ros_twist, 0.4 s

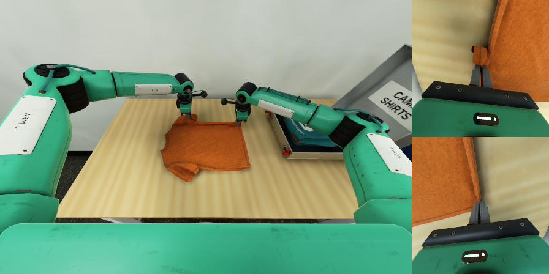R 686 -176 42, 15 -1 -99, 99 -1 15, 3. L 704 98 70, 14 0 -99, -99 0 -14, 4. Base. Head 0 50. Camera 134 0 580, 64 0 -77, 0 -100 0

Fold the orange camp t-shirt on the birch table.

right_twist: {linear: {x: -0.062, y: 0.000, z: 0.006}, angular: {x: -0.02, y: -0.41, z: 0.01}}
right_gripper: {position: 0.000}
left_twist: {linear: {x: -0.107, y: 0.003, z: 0.017}, angular: {x: 0.00, y: -0.43, z: 0.00}}
left_gripper: {position: 0.007}
cmd_vel: {linear: {x: 0.000, y: 0.000}, angular: {z: 0.000}}
head: {pan: 0.00, tilt: 0.00}
